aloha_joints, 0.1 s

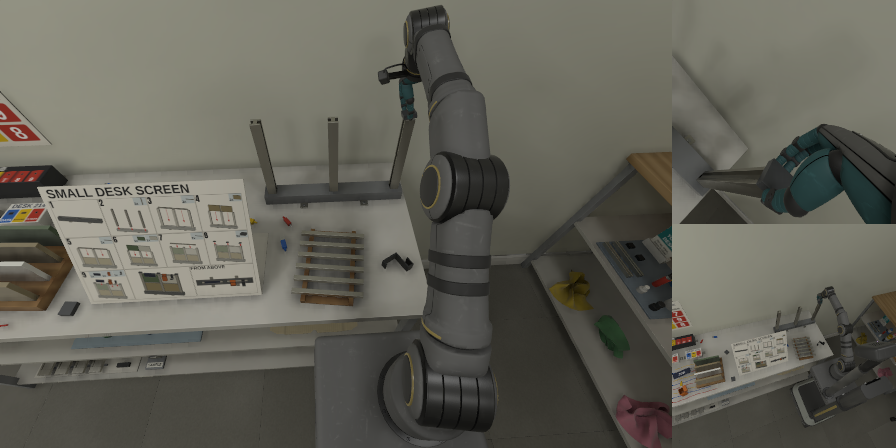R joints 8 42 10 42 -17 69 -2, 636 -61 294, -16 -18 -97, 99 -5 -16, 27, tips 11 19 104, 17 58 106, 4 60 105. Torso joints 581. Base. Camera 14 154 694, 59 -4 -81, -6 -100 0
[0.148, 0.727, 0.182, 0.733, -0.295, 1.199, -0.034, 0.33, 0.011, 0.019, 0.104, 0.017, 0.058, 0.106, 0.004, 0.060, 0.105, 0.581, 0.000, 0.000, 0.000]

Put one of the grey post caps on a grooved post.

[0.222, 0.640, 0.219, 0.893, -0.223, 1.074, -0.037, 0.15, 0.012, 0.028, 0.102, 0.017, 0.052, 0.104, 0.004, 0.057, 0.105, 0.581, 0.000, 0.000, 0.000]
